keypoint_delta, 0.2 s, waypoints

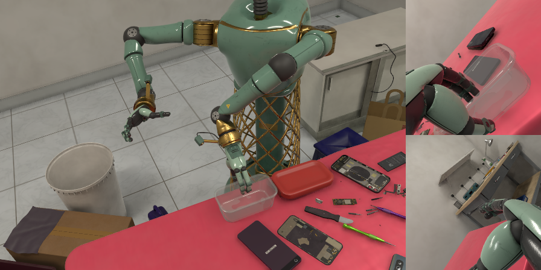R -207 609 770, 65 -14 -75, -76 0 -65, 81, tips 13 -24 96, 18 103 96, 3 103 97. L 21 778 685, 10 96 -25, -35 26 90, 38, tips 13 -14 105, 17 -65 106, 3 -65 106. Camera 1524, -7 65 76, 99 10 0

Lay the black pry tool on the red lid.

R500500500t500500500i500500500m500500500 L500500500498501504502499496t500502500i501499500m501500500
